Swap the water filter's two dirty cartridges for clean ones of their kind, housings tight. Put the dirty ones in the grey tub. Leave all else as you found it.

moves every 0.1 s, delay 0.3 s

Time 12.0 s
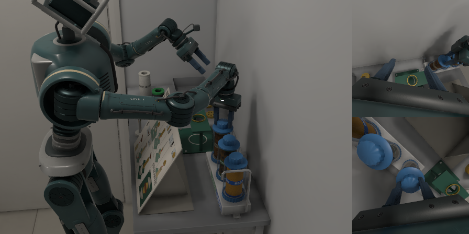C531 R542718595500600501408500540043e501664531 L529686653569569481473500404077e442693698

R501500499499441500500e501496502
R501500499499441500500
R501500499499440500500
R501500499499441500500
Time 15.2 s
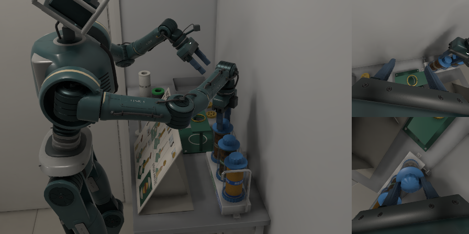C531 R542718595500600500560500580054e500667533 L529687652569569481473500404077e442693698

R500500500500537499500
R500500500500515500500
hold
R501500501500496500500
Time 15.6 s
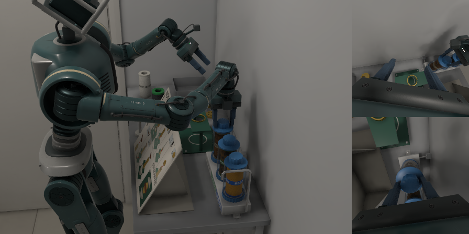C531 R542718594500600500599500510049e499668533 L529687652569569481473500404077e442693698

R501500501500475500500e501495499
R501500501500453501500
R501500500500440501500
R500500500500438501500
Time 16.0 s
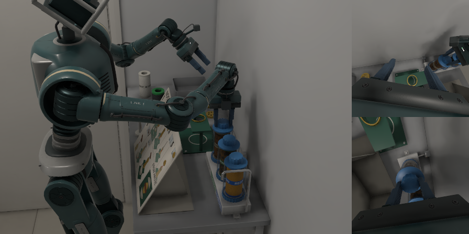C531 R542718594500600500600500509043e499669533 L529687652569569481473500404077e442693698

R500500500500438502500e501494499
R500500500500439502500
R500500500499439502500
R500500500499439502500e501494502
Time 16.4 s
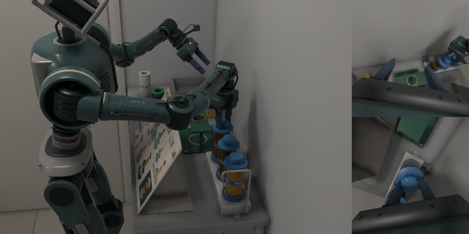C531 R542718595501600500561499579043e500667532 L529687652569569481473500404077e442693698

R500500499499439502500
R500500499498438502500
R500500499498438501500
R500500499498439501500e500495502
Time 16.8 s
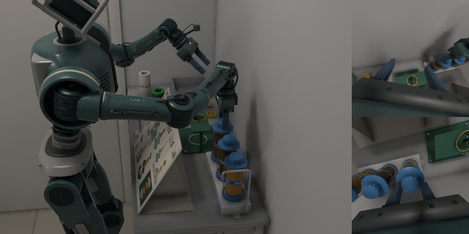C531 R542717595501600501479499598043e500665531 L529687652569569481473500404077e442693698

R500500499498438501500
R500500498498439501500
R501500498498439501500e500494502
R501500498498438500500
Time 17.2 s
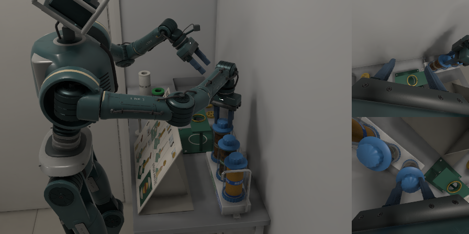C531 R542717595501600502411500546043e501664531 L529687653569569481473500404077e442693698

R501499498498439500500
R501499498498438500500
R501498498498438500500
R502498498498438500500e501494503
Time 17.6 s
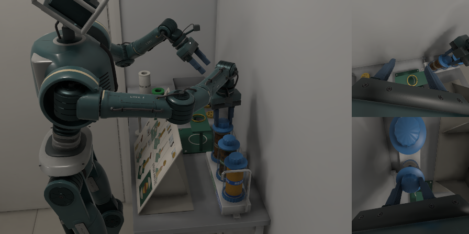C531 R542717595500600501408501462043e501662531 L529687653569569481473500404077e442693698

R502497498498439500500
R502497499498443500500
R502497499498464500500
R501497499499485500500
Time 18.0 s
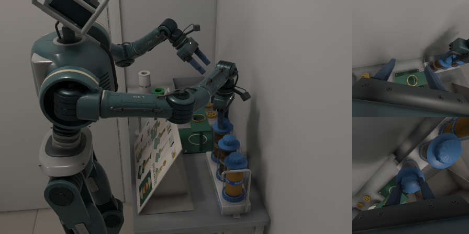C531 R541717595500600501471501404043e501661531 L529687652569569481473500404077e442693698

hold
hold
R500488500 L505506496501503494500
R500475500 L511512491503507488500
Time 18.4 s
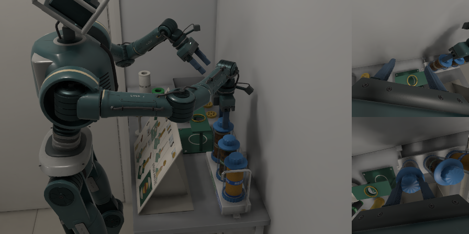C531 R542716595500600501514501401043e501661531 L529687653569569481473500404077e442693698

R500461501e502477502 L518520485505511481500
R500452501e501472502 L523524479506513474500
R500447500e501471505 L524529473508516470500
R499447500e499473504 L522529467510518469500
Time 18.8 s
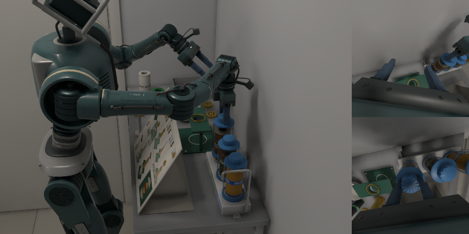C531 R542710594500600500514500401043e501658531 L533690650575562478467507406077e439695698

R499447500500501499500e498472505 L515526460512521473500
R498450498501505498500e497475499 L507523453512525478500
R492456492504516493500e499480479 L496514452513527487500
R486463484508528487500e499485456 L488507455512527497500
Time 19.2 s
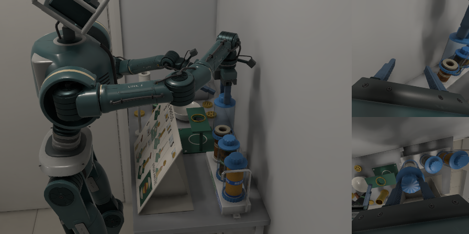C531 R542688594500600500514500401043e501647532 L542701638588532464454534418077e431705692

R480467477511535482500e497489446 L485504459511525505500
R478467473513538480500e492488444 L486504463509522510500
R477467469513532477500 L490506465507519516500
R478467465510523474500 L494508465504517522500
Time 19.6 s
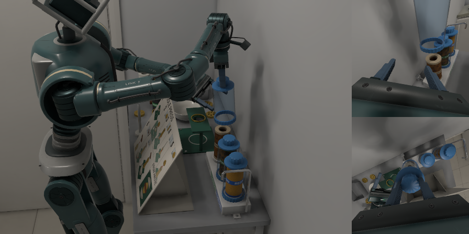C531 R538671590515599506487508401043e501638524 L541707619573529438434554447077e438697697

R484471459509515473500 L501512467502511528500
R490476454510511474500 L507516470502505532500
R496484460511507480500 L510515477502500529500
R499490470511505486500 L510512484502497524500
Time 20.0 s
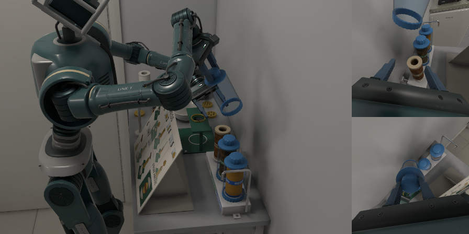C531 R529657577551586510457535417043e496633502 L538710604545549425412537471077e453689695

R501496484508502493500 L506507492502497514500
hold
hold
hold
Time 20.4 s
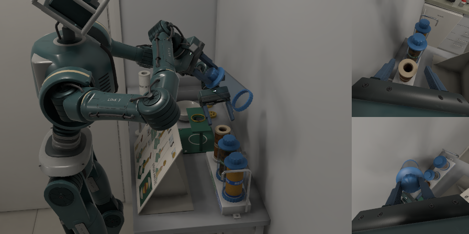C531 R527651562572568516461558429043e488635482 L541715595523563426404501471077e468688682

hold
hold
hold
L501510498500503500500
L502520495500505500500
